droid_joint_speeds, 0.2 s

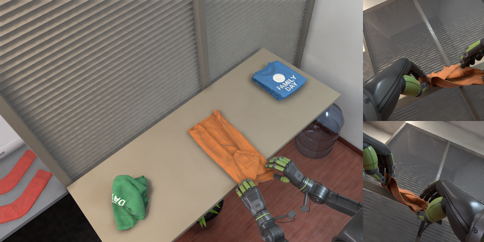R joints -14 -1 -15 93 -7 30 10, 461 -56 -4, 89 34 -29, 31 -1 95, 31, tips 16 23 124, 21 68 125, 4 69 125, -13 68 122, -28 70 109. L joints -15 1 -14 107 -25 6 32, 468 70 18, 81 -33 -48, -50 1 -87, 1, tips 16 -42 123, 21 -58 125, 3 -58 125, -12 -53 121, -28 -55 109. Torso joints 478. Base. Camera 68 560 1290, 52 -31 -79, -63 -77 -12

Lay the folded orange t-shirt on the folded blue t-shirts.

[-0.03, 0.00, -0.01, 0.06, 0.00, -0.03, -0.01, 0.76, -0.005, 0.015, 0.000, 0.000, -0.013, 0.000, 0.000, -0.016, 0.000, 0.000, -0.014, 0.000, 0.000, -0.014, 0.000, 0.00, 0.00, 0.00, 0.00, 0.00, 0.00, 0.00, 1.00, 0.000, 0.000, 0.000, 0.000, 0.000, 0.000, 0.000, 0.000, 0.000, 0.000, 0.000, 0.000, 0.000, 0.000, 0.000, 0.000, 0.000, 0.000, 0.00]
